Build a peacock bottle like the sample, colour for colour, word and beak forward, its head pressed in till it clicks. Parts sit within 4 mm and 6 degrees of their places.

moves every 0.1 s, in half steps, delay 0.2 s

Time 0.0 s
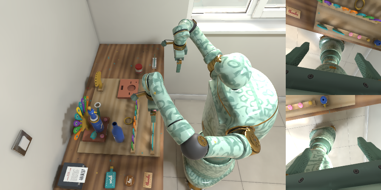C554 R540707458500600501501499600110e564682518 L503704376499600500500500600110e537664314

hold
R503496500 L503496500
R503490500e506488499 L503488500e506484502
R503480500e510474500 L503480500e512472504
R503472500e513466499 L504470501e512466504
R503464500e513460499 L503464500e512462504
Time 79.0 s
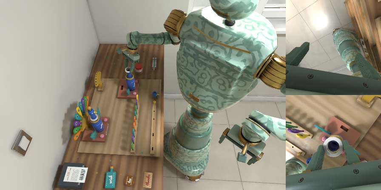C554 R465728470476594476433502574044e542696509 L581689318499600500429500571110e651629302

R500512500e506512485
R501506498
hold
hold
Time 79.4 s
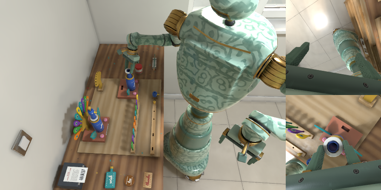C554 R464730470476594474433504574044e544698506 L581689318499600500429500571110e651629302

hold
R499508502
R500518500
R500532500
R500540500
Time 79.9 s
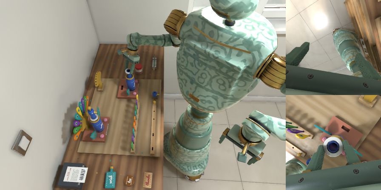C554 R464731470476594474433503574044e544699505 L581689318499600500429500571110e651629302

R502536501
R502528501
R500516500
R500504500500500500513
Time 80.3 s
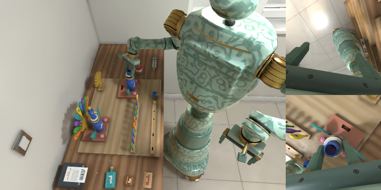C554 R465739470476594474433503574044e547701501 L581689318499600500429500571110e651629302

hold
hold
hold
R500496500
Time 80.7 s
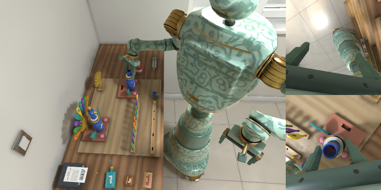C554 R465740470476594474433504574057e547701501 L581689318499600500429500571110e651629302

R500480500e495498504
R500462500
R500444500
R499434502500498500500
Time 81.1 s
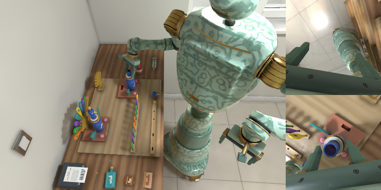C554 R465736470476594474433503574057e546700502 L581689318499600500429500571110e651629302

R490430503504492498500e454464551
R476434503508484496500
R446460504511476495500
R419488507512472496500
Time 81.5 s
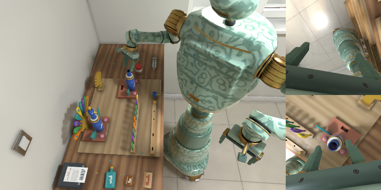C554 R462721471479595476428502570057e535692514 L581689318499600500429500571110e651629302

R408500509513470495500e391476502
R407502511513468495500
R410500510514468498500
R410502510514470498493
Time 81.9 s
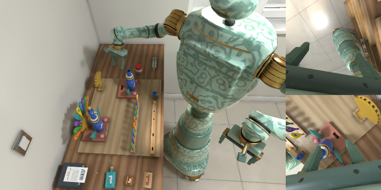C554 R443720472488598482414499552057e511685516 L581689318499600500429500571110e651629302

R411510509515470496500
R415520509515468496489e418478460
R420536510514468498500
R427548510514470498491
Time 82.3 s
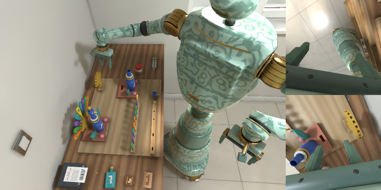C554 R421724475496600493404498527044e491678509 L581689318499600500429500571110e652629302

R434558510514470498500
R442564506511472498500
R466558500507484500500
R488544496503494502500
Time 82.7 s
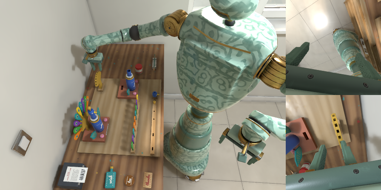C554 R409734477501600501400501508035e478678495 L581689318499600500429500571110e651629302

R500526497
hold
hold
hold
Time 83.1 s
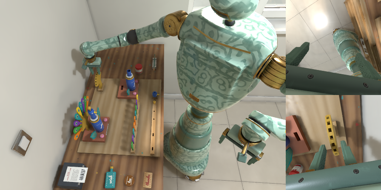C554 R407740477500600502400500506035e477680492 L581689318499600500429500571110e651629302

hold
hold
R502516501
R500532500
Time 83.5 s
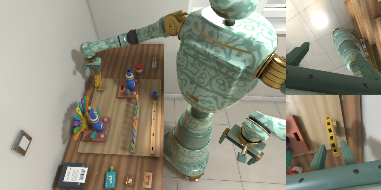C554 R407741477499600502400499505035e477680492 L581689318499600500429500571110e651629302

R500540500
R500540500
R500526500
R500510500
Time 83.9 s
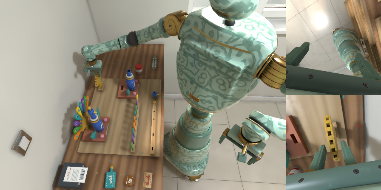C554 R407749477500600502400500505035e477682489 L581689318499600500429500571110e651629302

hold
hold
R502500501500500500476
hold
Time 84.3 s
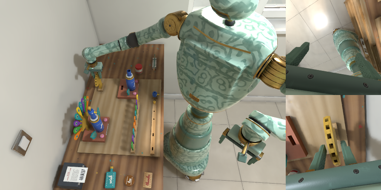C554 R407750477500600502400500505035e477682488 L581689318499600500429500571110e651629302

R500498500
R500498500500500500495
R500494500
R500474500
R504454501
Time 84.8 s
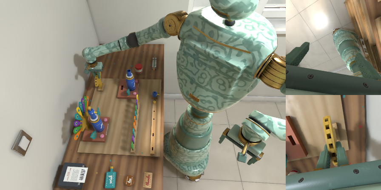C554 R407750477500600502400500505015e477682488 L581689318499600500429500571110e651629302

R530452499
R559462495497500500500e545504561
R583476492496498499500e562510565
R596490492494500498500
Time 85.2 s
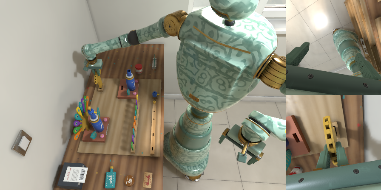C554 R413741476499600502400498505015e483681498 L581689317499600500429500571110e651629302

R601496492494500498500
R601496492494500498500
R596498492494500498500e574512537
R587500490e568514525
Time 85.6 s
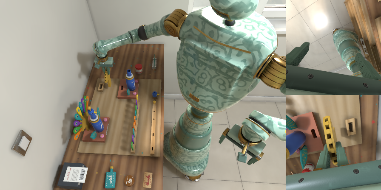C554 R432739475498600498400498505015e499683511 L581689318499600500429500571110e651629302

R558514494497500498500
R526526498
R507520500
hold
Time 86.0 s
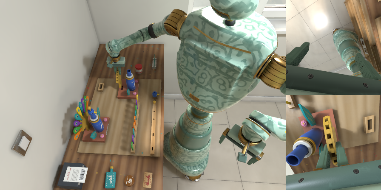C554 R447741473499600495400499505015e510686514 L581689318499600500429500571110e651629302

R500500500
hold
R501500498
R501506498
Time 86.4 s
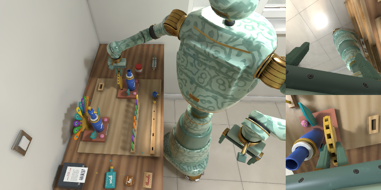C554 R448742473499600495400500505015e510687514 L581689318499600500429500571110e651629302

R500510500
R500508500
R500504500
R500500503
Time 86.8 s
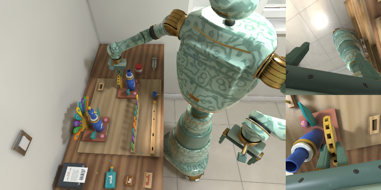C554 R448744473499600495400500505015e510688513 L581689318499600500429500571110e651629302

R501500506
R500504500503500500500
R500508497506500499500
R500504497
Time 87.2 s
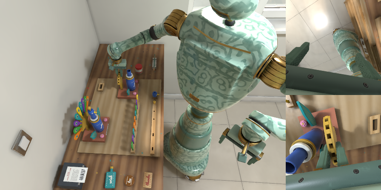C554 R448745473499600495400500505015e510688513 L581689318499600500429500571110e651629302

R500500500503500500500
hold
hold
R500504497504500501500
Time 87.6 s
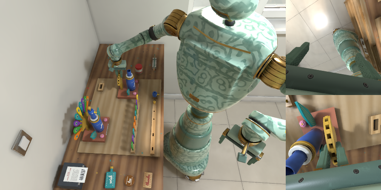C554 R448746473500600497400500505015e509688512 L581689317499600500429500571110e651629302

R500508493507500500500
R500512493506500499500
R499512494503500500500
hold
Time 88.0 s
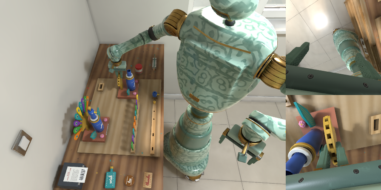C554 R448747472500600501400500505015e508688511 L581689317499600500429500571110e651629302

R501502498500500500515
hold
hold
hold
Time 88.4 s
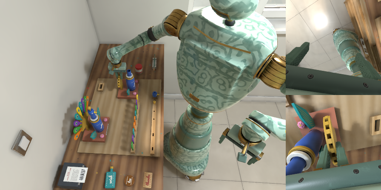C554 R448748471500600501400500505030e507689511 L581689318499600500429500571110e651629302

R502496501
R502486501
R500474500
R500462500
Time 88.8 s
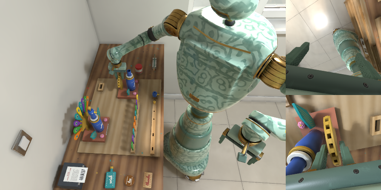C554 R448747471500600501400500505030e507688511 L581689318499600500429500571110e651629302

R501456496e489482512
R507460469e482486502
R514470439e470488494
R518486415498500499500e462498481
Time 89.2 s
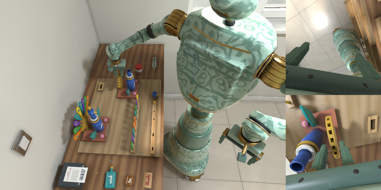C554 R449738467500600501400500505030e504684513 L581689318499600500429500571110e651629302

R522500403e461510468
R522504398497500500500e461516458
R522506398496500502497e465522449
R524506400496500499500e469530439
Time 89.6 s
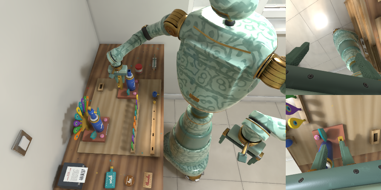C554 R453738448499600500400499505030e496685506 L581689317499600500429500571110e651629302

R523506397496500499500e474534433
R523506397e478534426
R522504398496500499500e485534421
R522504398e490534417
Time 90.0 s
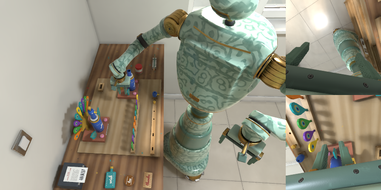C554 R458739426499600498400499505027e489692492 L581689318499600499429500571110e651629302

R522504398497500500500e494530415
R524504400496500502500e498526413
R524504400e503522412
R524504400496500499500e506518411
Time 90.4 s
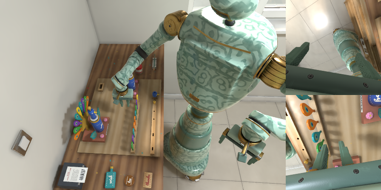C554 R464741401499600496400499506027e488699472 L581689318499600500429500571110e651629302

R522504398496500499497e509512411
R523506401
R523506401496500502500
R522508403
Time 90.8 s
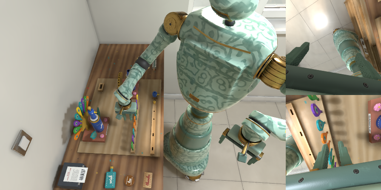C554 R468742381499600494400500506024e489701452 L581689318499600500429500571110e651629302

R519514413497500500500
R512524448
R504532483497500500500
R500524500
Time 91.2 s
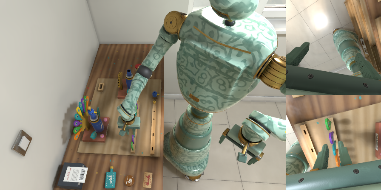C554 R473745363499600493400499506024e492699436 L581689317499600500429500571110e651629302

hold
R500500503
hold
R499502502
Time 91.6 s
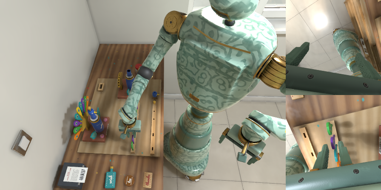C554 R473748363498600492400499506024e493700436 L581689318499600500429500571110e651629302

R499516502
R499534502
R500554500
R502566501
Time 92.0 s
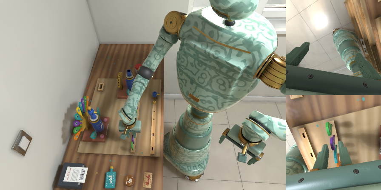C554 R472754363498600492400499506024e493700436 L581689318499600500429500571110e651629302

R502560501500500500500
R502548501
R500528500
R500512500
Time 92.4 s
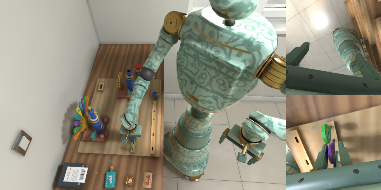C554 R472765363499600493400499505024e495701435 L581689317499600500429500571110e651629302

hold
hold
R500498500500500500483
hold
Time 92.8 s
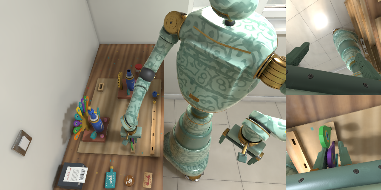C554 R472767363499600492400499506024e495701435 L581689317499600500429500571110e651629302

hold
R502500501
R502496501
R499474502500500500497
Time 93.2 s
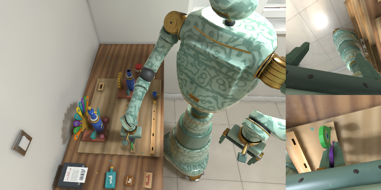C554 R473767363499600492400499506006e495701435 L581689317499600500429500571110e651629302

R496448502
R478436511506500499500
R454436524510500500507
R445442544513500499500
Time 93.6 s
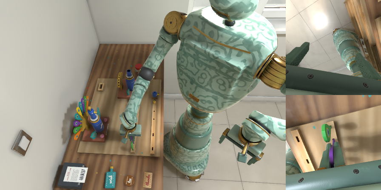C554 R470758364499600494400499506005e493700436 L581689318499600500429500571110e651629302

R447448565517500500500
R464454582518500498500
R482460595518500498500
R490464601518500498500
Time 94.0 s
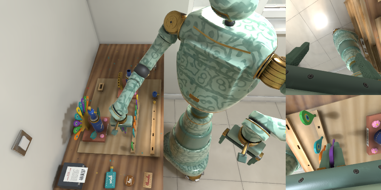C554 R460746377499600505400499506006e487697441 L581689317499600500429500571110e651629302

R490464601517500497500e458474578
R492464599517500497500e435444589
R492462602517500497500e434428591
R495464604517502497500e450432585
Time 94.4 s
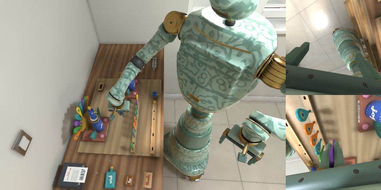C554 R457738399499599517400498505006e478692458 L581689317499600500429500571110e652629302

R497464603517502497500e462432578
R495462601517500497500e468428573
R492462602518500495500e481432569
R492464602518500495500e492438568
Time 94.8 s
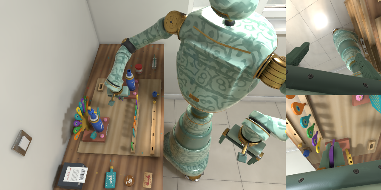C554 R456728424500595530400499505006e469676476 L581689318499600500429500571110e651629302

R492464602518500498500e499442565
R484474596516502499500
R475488585513502499500
R466514562508500499500
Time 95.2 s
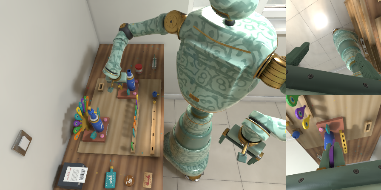C554 R452722445502591541400499505006e468664491 L581689318499600500429500571110e651629302

R464536541
R478538528
R493532520
R500518510
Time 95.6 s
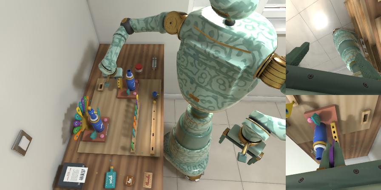C554 R446727453503590544400500505006e470663495 L581689318499600500429500571110e651629302

hold
R502500501
hold
R500500500
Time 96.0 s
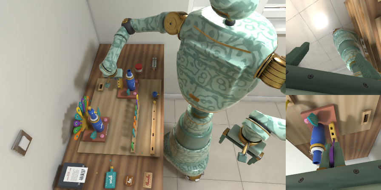C554 R446730455502590543400500505006e471664496 L581689318499600500429500571110e651629302

R500504503
R501510506
R501512506
R501510506
